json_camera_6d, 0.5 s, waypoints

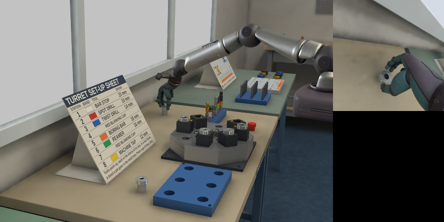R -8 -26 2063, -2 96 28, -50 -25 83, 42, tips 15 18 124, 24 75 125, 6 75 125, -10 41 66, -21 39 60. Base. Camera 590, 2 -96 -27
{"arm": {"position": [-0.008, -0.026, 2.063], "rotation": [-0.866, 0.120, -0.485, -0.499, -0.249, 0.830], "gripper": 0.042, "thumb": [0.015, 0.018, 0.124], "index": [0.024, 0.075, 0.125], "middle": [0.006, 0.075, 0.125], "ring": [-0.010, 0.041, 0.066], "little": [-0.021, 0.039, 0.060]}, "base": [0.000, 0.000, 0.000]}

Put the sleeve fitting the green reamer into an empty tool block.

{"arm": {"position": [-0.008, -0.023, 2.064], "rotation": [-0.866, 0.119, -0.485, -0.499, -0.251, 0.830], "gripper": 0.030, "thumb": [0.015, 0.020, 0.125], "index": [0.024, 0.064, 0.126], "middle": [0.007, 0.071, 0.125], "ring": [-0.010, 0.041, 0.065], "little": [-0.021, 0.040, 0.059]}, "base": [0.000, 0.000, 0.000]}
